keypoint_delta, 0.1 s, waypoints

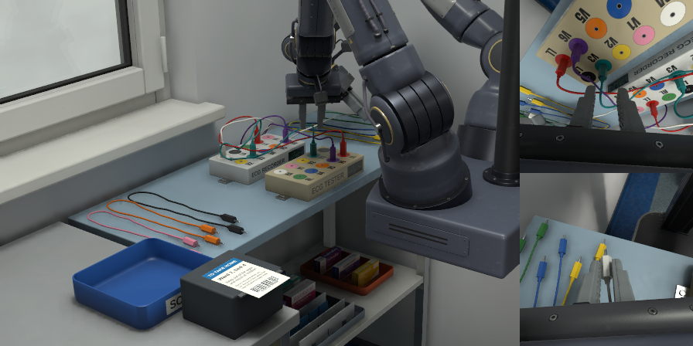R 226 620 1941, 68 71 -20, -28 0 -96, 13. L 91 580 1770, -2 91 42, -100 -1 -3, 25. Base. Camera 707, -1 36 93, 100 3 0

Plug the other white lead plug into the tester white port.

R500476489483514494491514519 L494483499499507481499507483 B500500500
